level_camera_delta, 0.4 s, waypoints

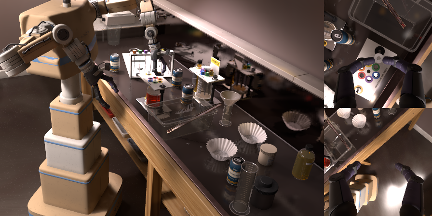R -155 689 1243, 57 82 2, -23 18 -96, 84, tips 0 -51 146, 0 50 146. L 55 821 1768, 30 94 -16, -50 1 -87, 16, tips 0 18 130, 0 -14 131. Base. Camera 1059, 3 50 86, 100 -7 0

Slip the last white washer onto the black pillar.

R500500501500500500501t500500500i500500500 L498516494499503500485t500497498i500505497 B500500500
